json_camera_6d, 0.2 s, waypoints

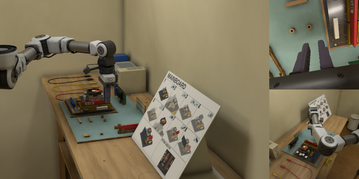R -119 43 1937, 0 95 31, -30 -30 91, 18. Camera 728, 0 -95 -31
{"arm": {"position": [-0.119, 0.043, 1.937], "rotation": [-0.953, 0.091, -0.290, -0.304, -0.296, 0.905], "gripper": 0.018}}

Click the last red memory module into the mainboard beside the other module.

{"arm": {"position": [-0.087, 0.058, 1.896], "rotation": [-0.953, 0.093, -0.289, -0.304, -0.294, 0.906], "gripper": 0.018}}
